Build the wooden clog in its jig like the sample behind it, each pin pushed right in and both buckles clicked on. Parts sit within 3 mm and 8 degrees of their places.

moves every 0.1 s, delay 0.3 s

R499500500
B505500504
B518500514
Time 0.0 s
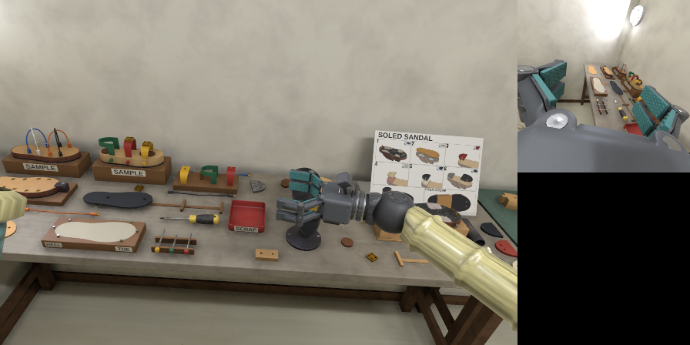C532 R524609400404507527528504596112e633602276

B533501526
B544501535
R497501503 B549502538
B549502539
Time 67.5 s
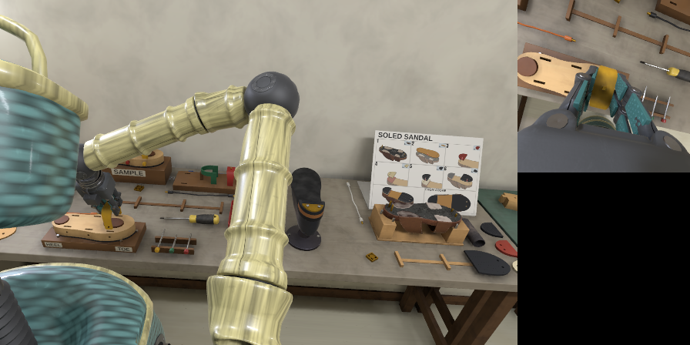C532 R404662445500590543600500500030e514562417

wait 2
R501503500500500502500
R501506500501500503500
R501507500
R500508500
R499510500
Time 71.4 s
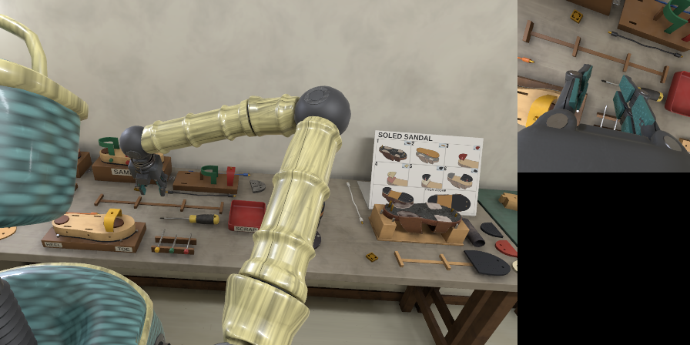C532 R434660471498590543600502501048e546569414

R538505535e519512496
R537505535e517512496
R537504535e515512497
R538504535e514512498
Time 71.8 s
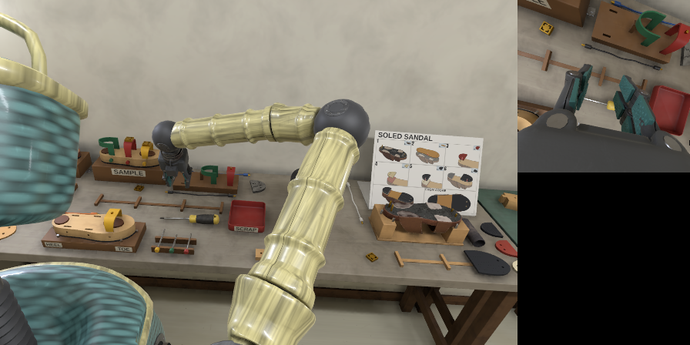C532 R450662488499590543600501501048e555574412

R538504535501500499500e512513499
R537505535e510514500
R536504534e508512500
R532503530e506511501
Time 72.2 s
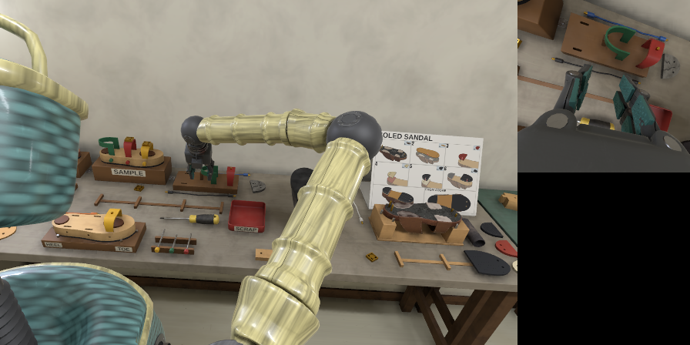C532 R466664504499590543600501501048e562580411

R528503525e505510501
R520502519500500499500e502507501
R512501512
R505500505
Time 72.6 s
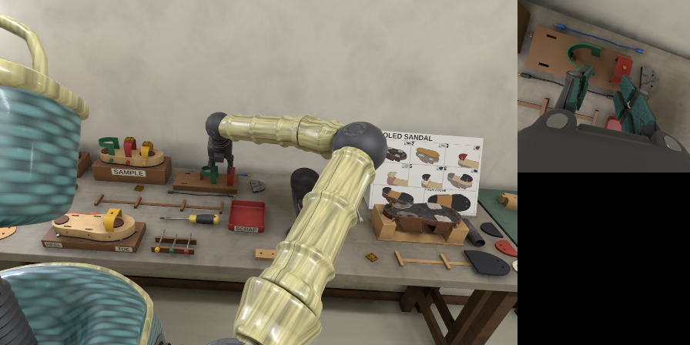C532 R482666520499590543600501501048e565585412

hold
hold
hold
hold
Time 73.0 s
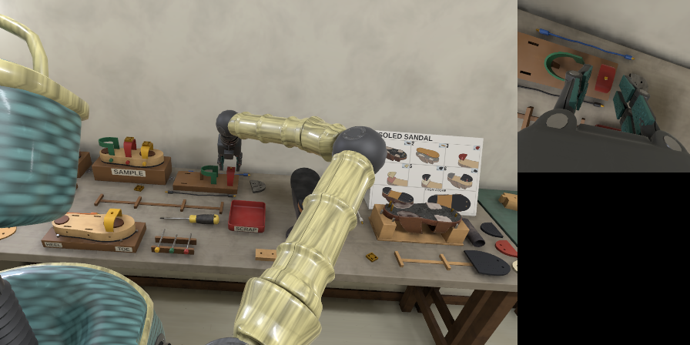C532 R486667524500590543600500501048e565586412

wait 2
R500506503500500500495
R501513507
R501517508500501500500
R501516508
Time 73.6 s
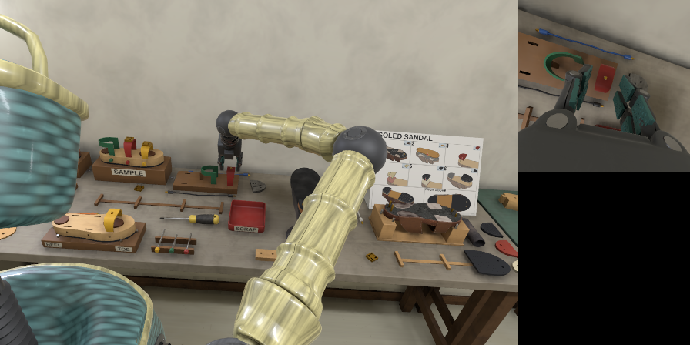C532 R486667524500590543600500501048e564587412

R500514506
R499512505e499510504
R499506503e500507502
hold
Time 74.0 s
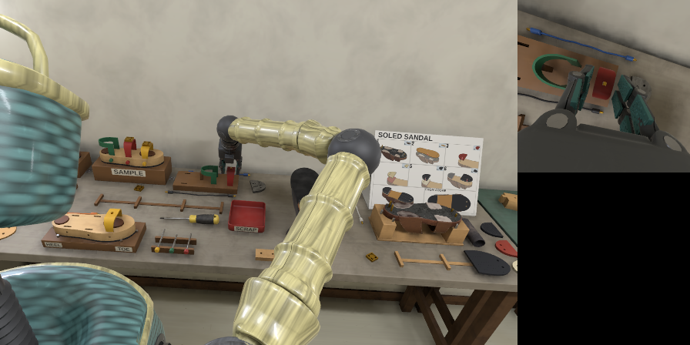C532 R486674527500590543600500500043e562590415

hold
R499499499500500500460
R500500500500500500460
R500500500500500500461
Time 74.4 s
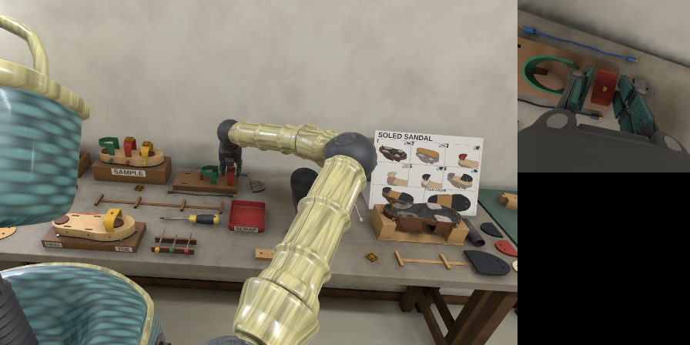C532 R486676529500590543600500500043e562592416

hold
hold
hold
R500494500
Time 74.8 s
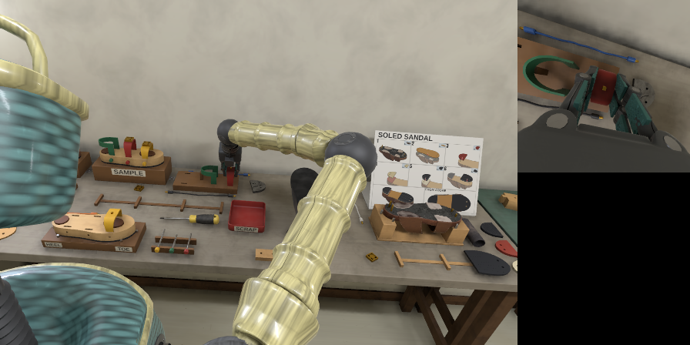C532 R486676528500590543600500500030e562591416

R500488500
R499484500
R499483499
R497480498
R493476495e501491496
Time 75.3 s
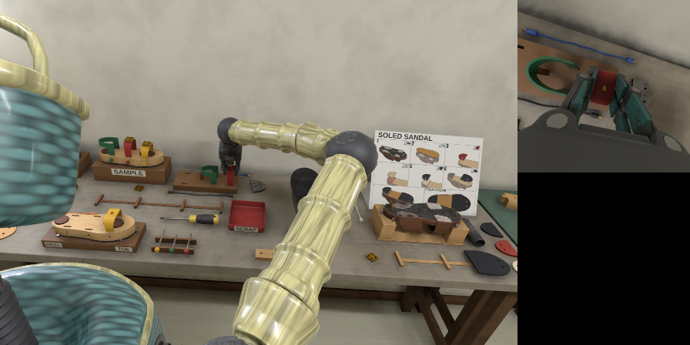C532 R486673528500590543600500500030e562589415

R487467490e501487495
R481462485e498481494
R471469477
R463481471
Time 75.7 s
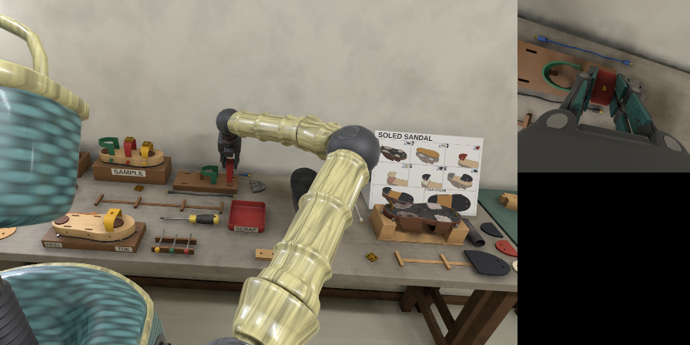C532 R483661526500590543600500500030e562585413

R459490468e489484499
R458493467e488488501
R458495467e486488502
R458495468e484487502
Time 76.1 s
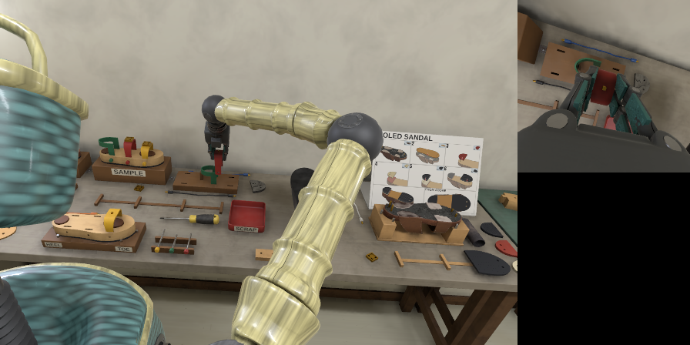C532 R469651514500590543600500500030e558576411

R458496467e482487502
R458495467e480487503
R459494468e478487503
R458495467e477487503
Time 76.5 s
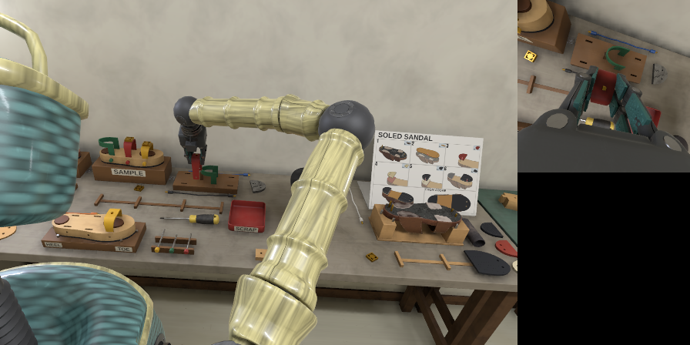C532 R453650500500590544600500500030e551570412

R458496466499499500500e475488504
R458495467e473487503
R458495467e471488503
R458495467e470489503
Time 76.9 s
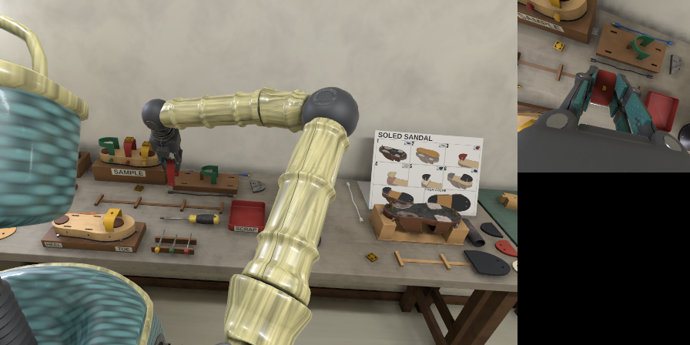C532 R436647485500590543600500500030e540564413

R459495467e469489502
R459495468e468490502
R458495467e466489501
R458498467e464490501
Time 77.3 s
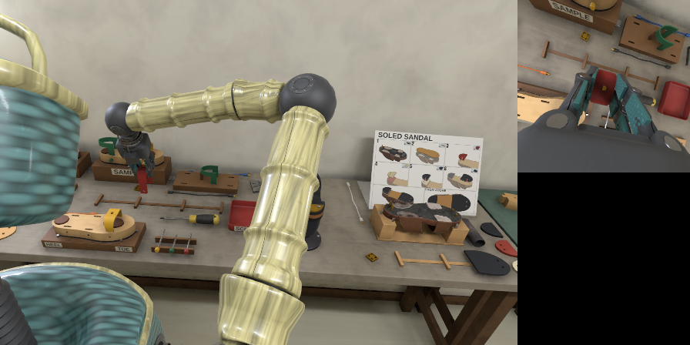C532 R418645469500590543600499500030e527558413

R459506468e463496502
R463516471499500500500e464501504
R472526478e470506506
R481529485e477509507
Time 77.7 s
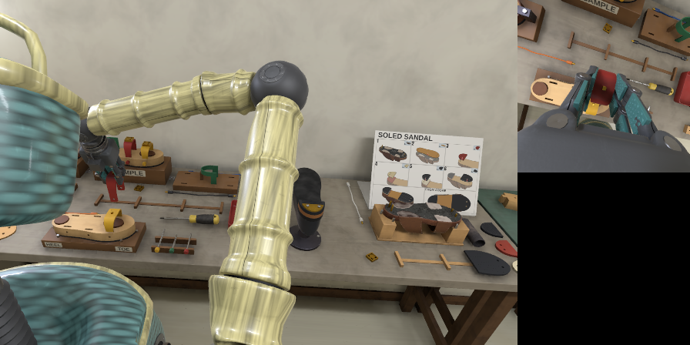C532 R400644454500590543600499501030e511555413

R489525491e485510506
R494516495e492507505
R497508497
hold
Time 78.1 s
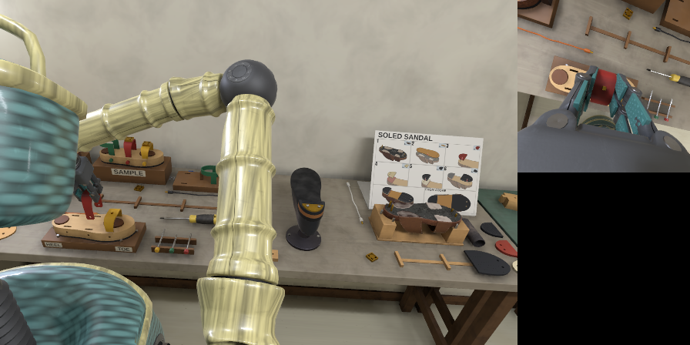C532 R389655445501591542600499500030e500558416

R500500499
hold
hold
hold
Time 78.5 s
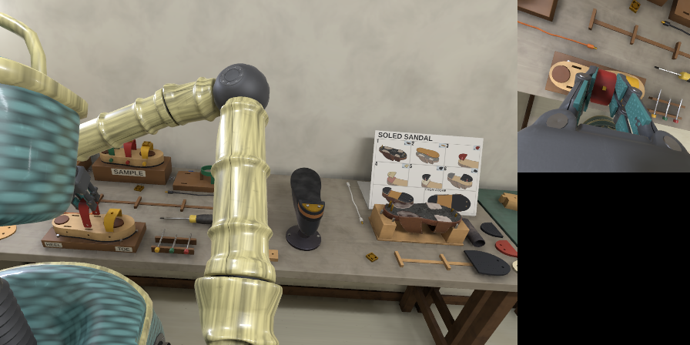C532 R388658444500591542600499500030e498559416

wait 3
R500503501500500501500
R500506502
R500508501501500501500
R500508500
R500510499
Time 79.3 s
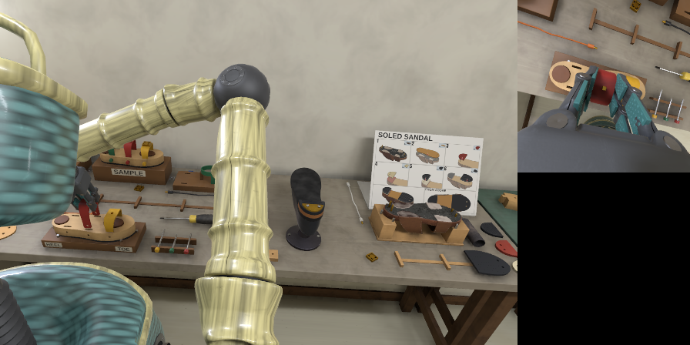C532 R388660444500591542600500500030e499560417

R500512500
R500513501e498509504
R500511500e499509504
R500507499
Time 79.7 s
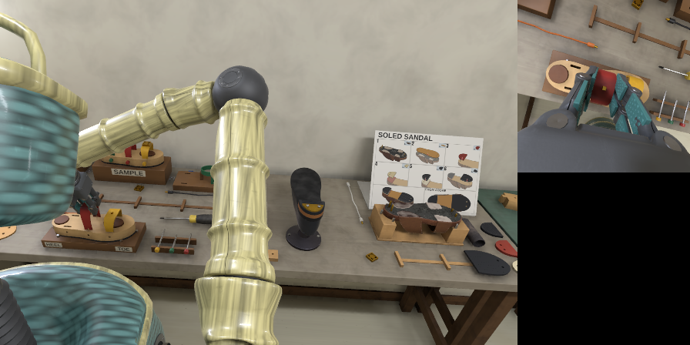C532 R388664444499590543600501501030e497561417

hold
hold
hold
hold
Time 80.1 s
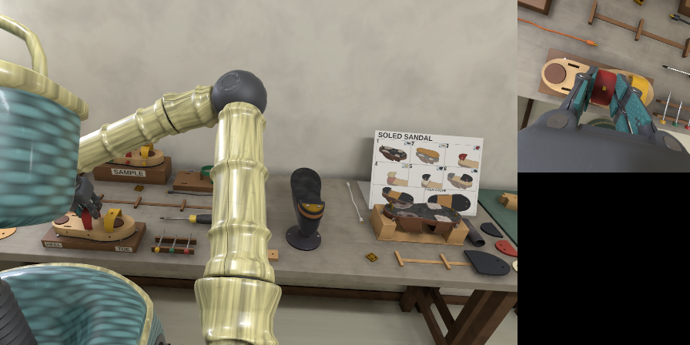C532 R388667444499590543600501500030e497563418

R500503500499500500516
hold
hold
hold
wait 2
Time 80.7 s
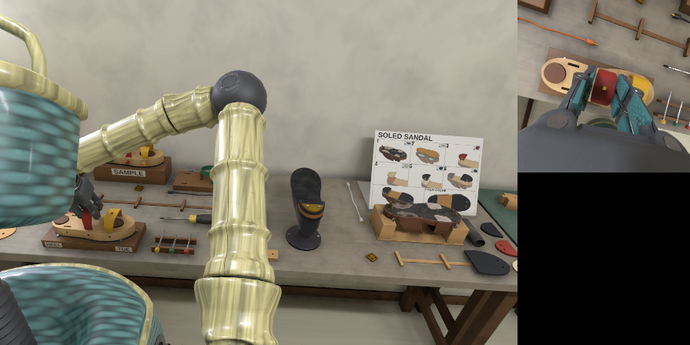C532 R388668444499590543600501500047e497563419

hold
R499491496
R500481492
R502469493500501500500e508485492
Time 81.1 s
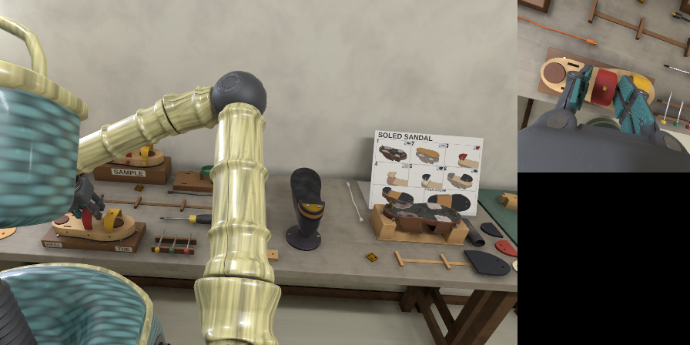C532 R388667444499591542600501500046e497563419

R506464499499504500500e512485492
R518476513497510500500e516492495
R529492527496515501500e520503500
R534502535495517502500e522509504
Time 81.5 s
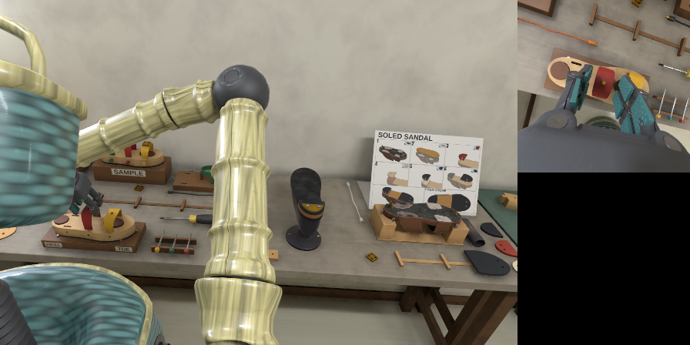C532 R389657442499591543600501499046e501557415

R535504536495518502505e522509504
R534505534496518503500e521510504
R534506533497518504509e522512504
R534506534497517504500e521512504
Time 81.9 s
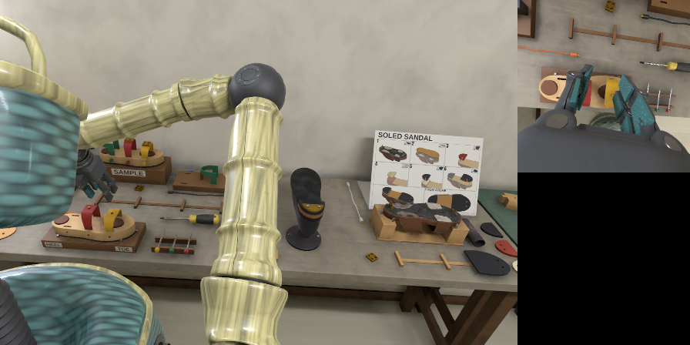C532 R401654454506593536597502476046e510559416

R534507534497518504503e520513504
R533507533497518504500e519513503
R533507533497517504504e518513503
R535507534497517504500e517514503
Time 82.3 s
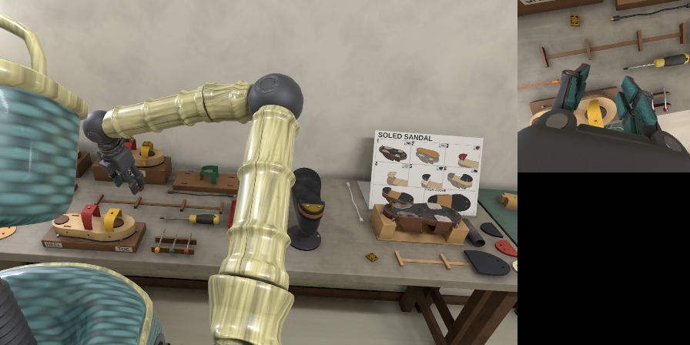C532 R416656470510596528587505451058e520565419

R534507534497518504503e515514503
R533506534498518504500e513515504
R533506534497518504504e512515504
R534507534497517504500e510515504
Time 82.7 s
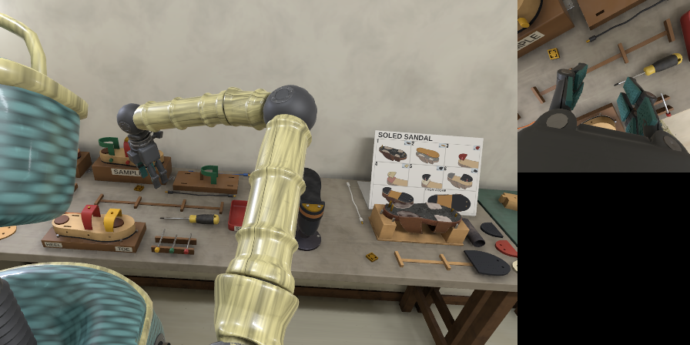C532 R430660486510598519570507429065e527572420

R534507534497517504503e509516504
R533507533498518504500e507516504
R533507533498518504500e505517505
R533507534497517504500e503518505
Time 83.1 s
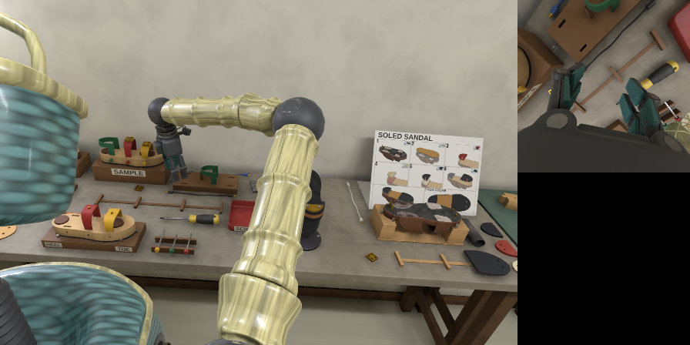C532 R444663502508599511547506412073e532579423

R533506534497517504500e500518506
R530506530498516504500e499517506
R525505525499514503500e498514505
R518503518499510502500
